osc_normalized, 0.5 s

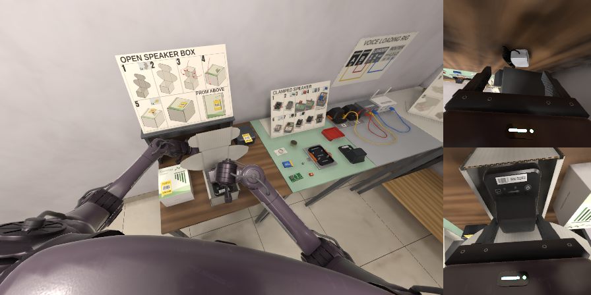R 436 74 150, 43 19 -88, -43 90 -1, 74. L 623 196 60, 55 -52 -65, 69 72 0, 101. Base. Head 10 52. Camera 130 15 744, 60 10 -79, 17 -99 0

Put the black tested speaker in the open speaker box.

[0.009, 0.000, -0.416, 0.004, 0.005, -0.018, -0.16, 0.000, -0.002, 0.001, 0.000, 0.000, 0.000, -0.84, 0.000, 0.000, 0.000, 0.000, 0.000]
